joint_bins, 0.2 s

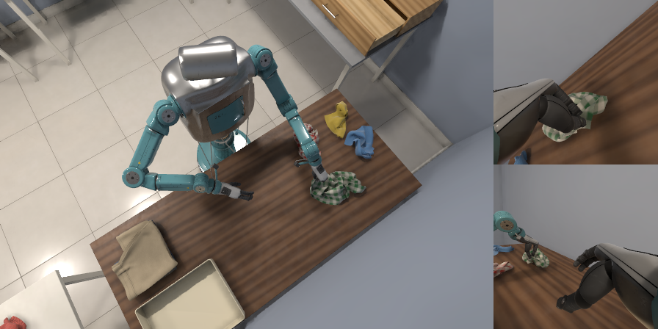R joints 45 62 -62 122 36 -23 65, 463 -126 222, 13 62 -77, 91 23 34, 70, tips 15 4 124, 21 89 125, 4 89 126. L joints 36 14 -21 79 5 -65 26, 618 234 95, 10 1 -100, -99 -12 -10, 0, tips 14 -34 125, 17 -48 125, 5 -48 126. Torso joints 357. Base. Camera 681 -272 1487, -24 17 -96, 57 82 0

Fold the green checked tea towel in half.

128 128 128 128 128 128 128 186 128 128 128 128 128 128 128 128 128 128 128 128 129 128 127 128 0 128 128 128 128 128 128 128 128 128 128 128 128 128
